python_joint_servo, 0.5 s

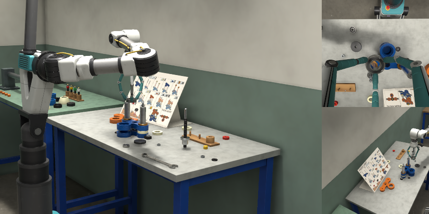R joints 104 53 -77 134 107 -101 22, 442 -166 200, 1 -1 -100, 49 87 0, 45, tips 0 -29 199, 25 15 199, -25 15 199. Torso joints 287. Base. Camera -814 -2115 644, 58 79 -21, 81 -59 1
arm.servo_j([1.807, 0.932, -1.347, 2.343, 1.863, -1.762, 0.385])
arm.gripper.move(0.045)
arm.move_thumb(0.000, -0.029, 0.199)
arm.move_index(0.025, 0.015, 0.199)
arm.move_middle(-0.025, 0.015, 0.199)
torso.move(0.287)
base.move(0.000, 0.000, 0.000)

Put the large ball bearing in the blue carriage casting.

arm.servo_j([1.655, 0.830, -1.506, 2.402, 1.599, -1.619, 0.510])
arm.gripper.move(0.031)
arm.move_thumb(0.000, -0.020, 0.197)
arm.move_index(0.011, 0.008, 0.196)
arm.move_middle(-0.012, 0.008, 0.195)
torso.move(0.285)
